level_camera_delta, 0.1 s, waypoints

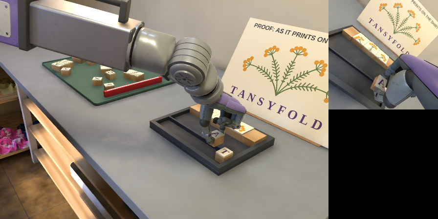R 126 377 607, 0 100 1, 78 0 62, 9, tips 16 27 122, 15 69 123, 7 33 70, -8 29 64, -17 31 57. Base. Camera 443, 1 46 89, 100 -2 0

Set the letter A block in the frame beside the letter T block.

R500519498500500500491t501511497i501489498m500500500r500500498l501500501 B500500500
